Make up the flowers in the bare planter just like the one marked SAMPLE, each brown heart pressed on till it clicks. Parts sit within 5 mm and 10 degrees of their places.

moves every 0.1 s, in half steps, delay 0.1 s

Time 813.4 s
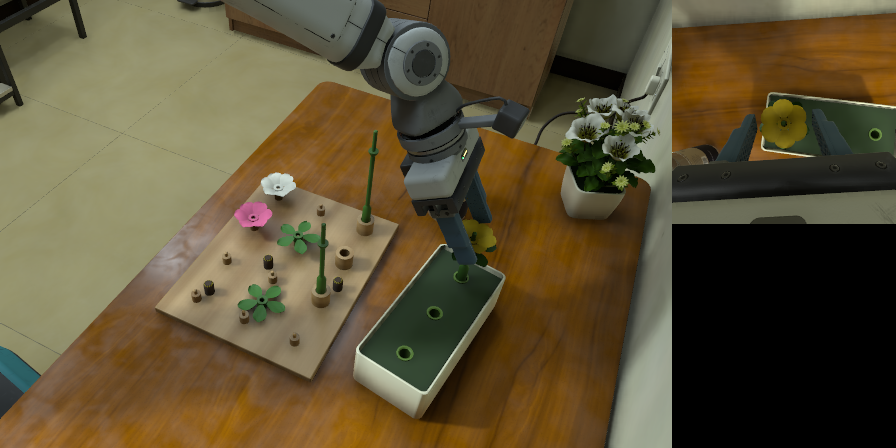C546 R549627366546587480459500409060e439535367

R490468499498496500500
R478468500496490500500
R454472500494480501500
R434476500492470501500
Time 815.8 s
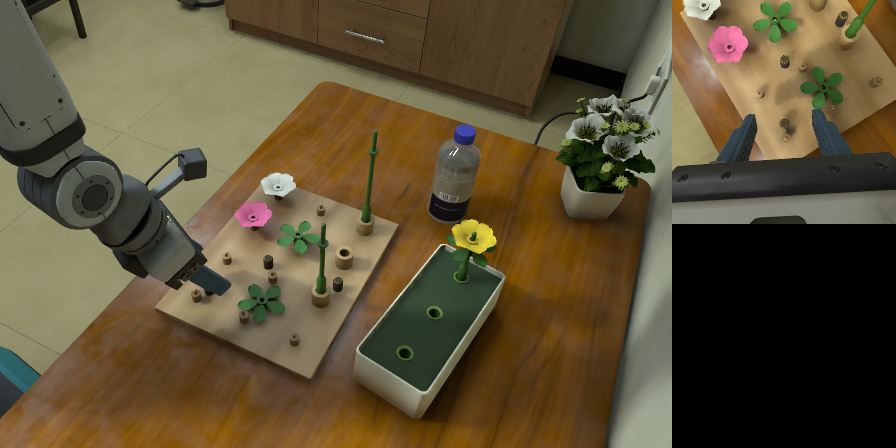C546 R470646368540587530560500420060e421505352

R500500500
hold
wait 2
R500516500500500502461
R500530500
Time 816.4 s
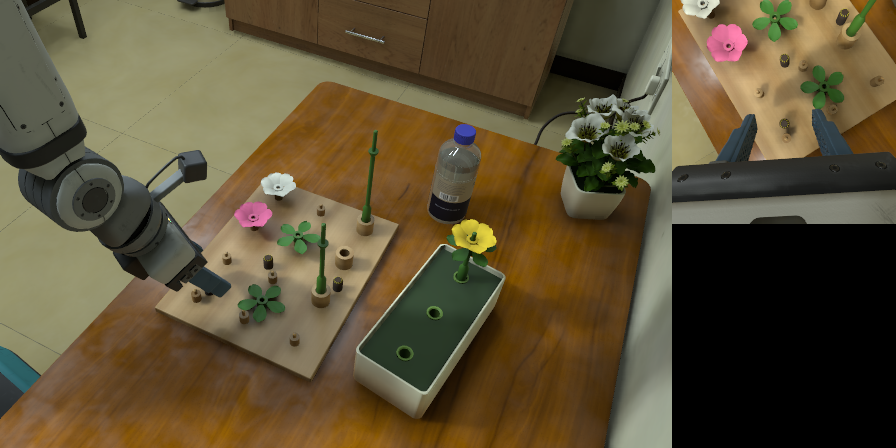C546 R470646368540587530560500420060e422505352

R500534500
R500526500
R500514500
R500506500
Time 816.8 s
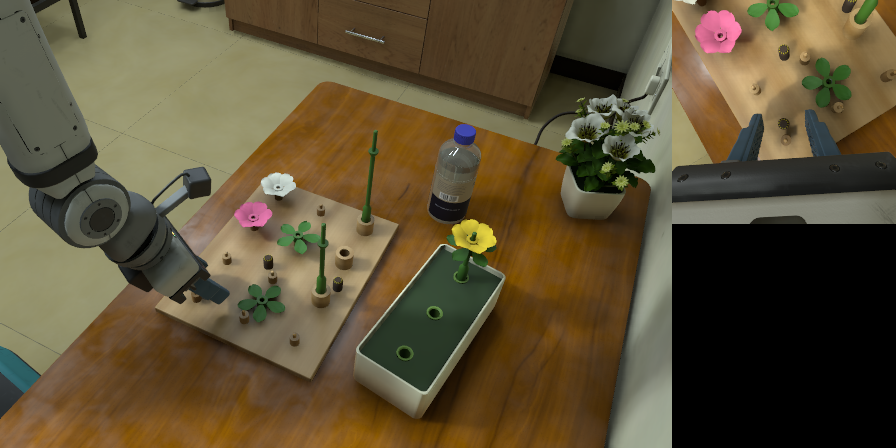C546 R470653368539587530560500420041e426510352

hold
hold
hold
hold
R498500500500500500479
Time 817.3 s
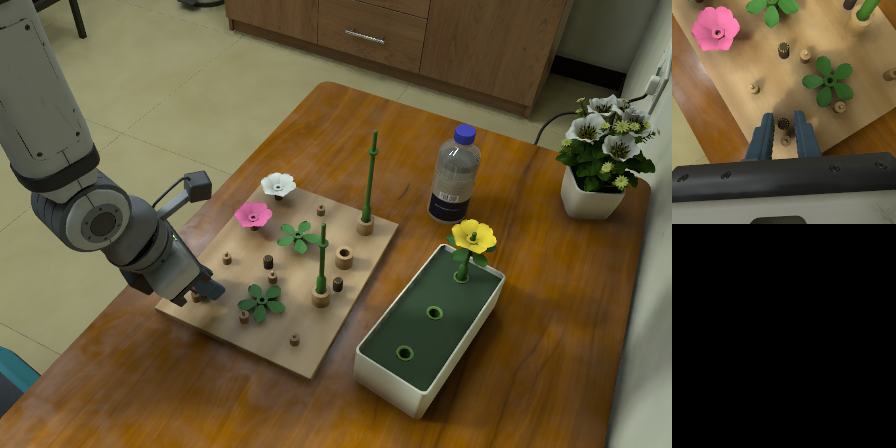C546 R470653368539587530560500420021e427511352

hold
hold
hold
hold
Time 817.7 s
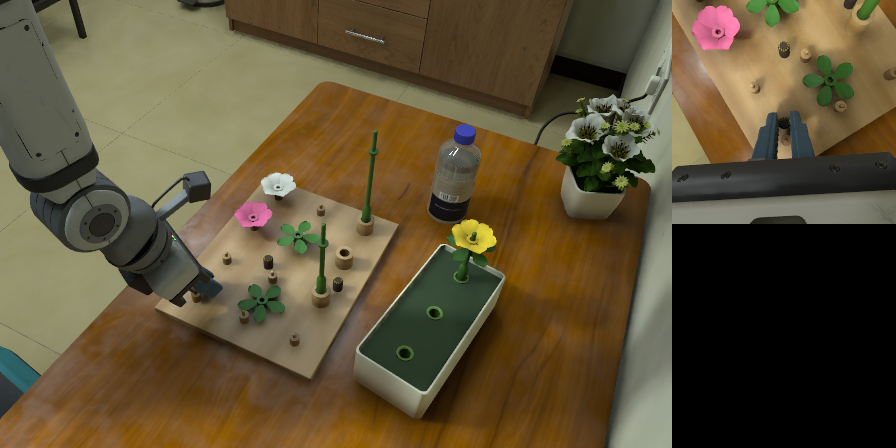C546 R470653368539587530560500420012e427511352

hold
R502490500
R502474500500500498500
R502452500500502496500
R506430501499502492500
R518414500497504490500
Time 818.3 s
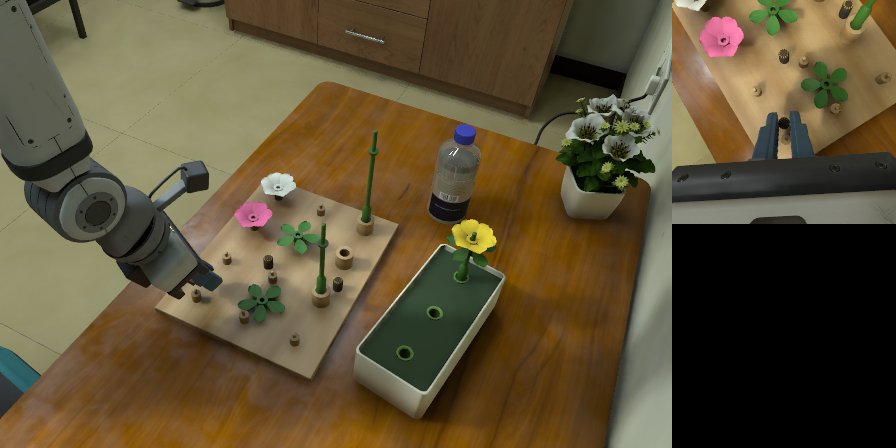C546 R470648368541587529560499420012e423507352

R532406499495510488500
R548408498495516489500
R562416500495520491500
R576428499494526495500
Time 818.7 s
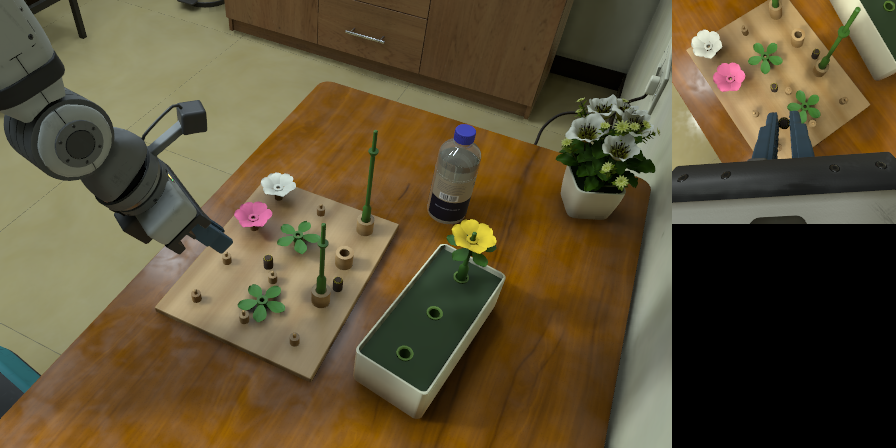C546 R477629368549584524554492416012e411494354

R585442498494532497500
R587454498496534500500
R585466498498534502500
R583476498500534502500
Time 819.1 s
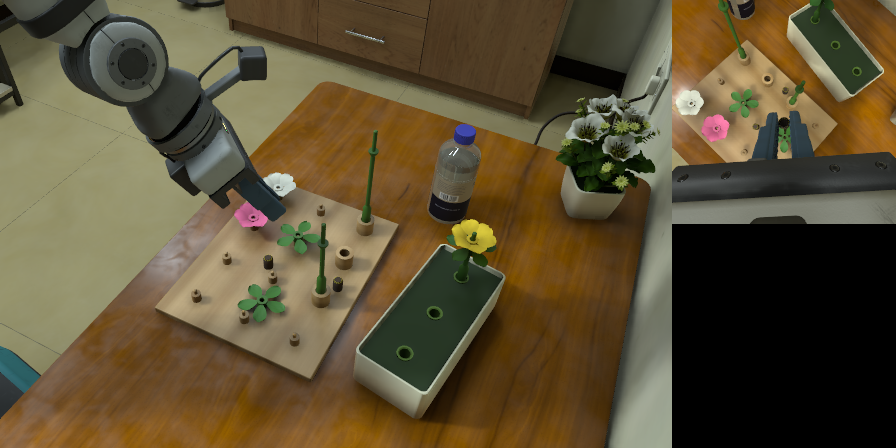C546 R493617367554583510534488407012e407492358

R581482497502536504500
R581486497502536502500
R579492497504534502500
R578498499504534502500
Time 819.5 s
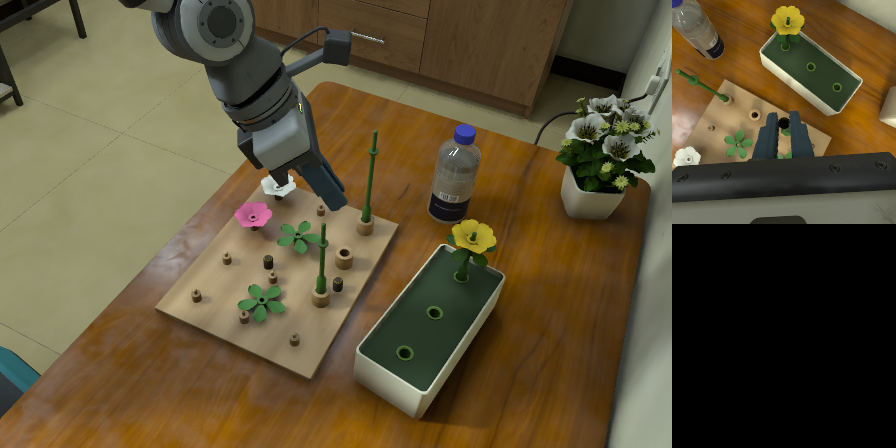C546 R510613367553585496510490401012e413497362

R576502499504536502500
R576506499506534503500
R576510499506534501500
R574514501506532499500
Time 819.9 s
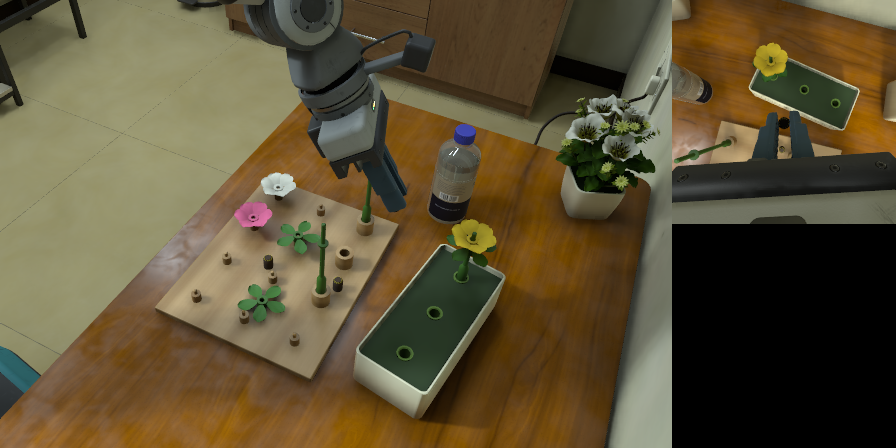C546 R525613367549586487487493401012e423508364

R572518503506530499500
R564518502506524499500
R550518501506516497500
R532516501504510496500
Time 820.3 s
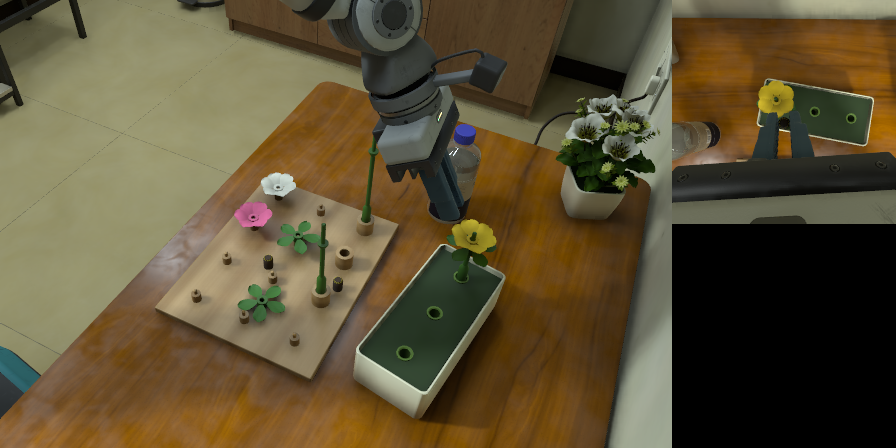C546 R540616367545587481465497406012e433523367

R514514499
R506510501
hold
hold
